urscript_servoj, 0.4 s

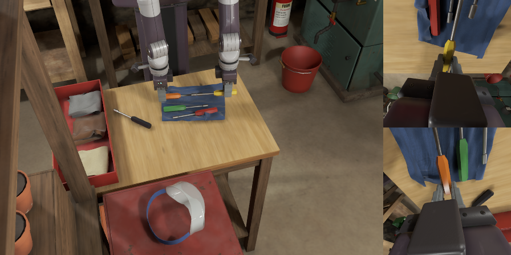R joints -13 61 12 96 0 12 -69, 438 -101 843, -2 0 -100, 99 -14 -2, 22. L joints -7 63 7 86 0 24 -93, 504 137 869, 0 0 -100, -99 16 0, 22. Torso joints 812. Base. Camera 1555 -219 1874, -66 14 -74, 23 97 -3
servoj([-0.2299, 1.0626, 0.2098, 1.6679, 0.0038, 0.2146, -1.2055]) # right
rq_move(197) # right
servoj([-0.1175, 1.1040, 0.1268, 1.4936, 0.0000, 0.4142, -1.6148]) # left
rq_move(196) # left
set_torso([0.812])
set_base([0.000, 0.000, 0.0000])

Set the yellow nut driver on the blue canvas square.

servoj([-0.2883, 1.0999, 0.1920, 1.6123, 0.0304, 0.2541, -1.0983]) # right
rq_move(254) # right
servoj([-0.0516, 1.1130, 0.1042, 1.4501, 0.0054, 0.4744, -1.7598]) # left
rq_move(254) # left
set_base([0.000, 0.000, -0.0002])
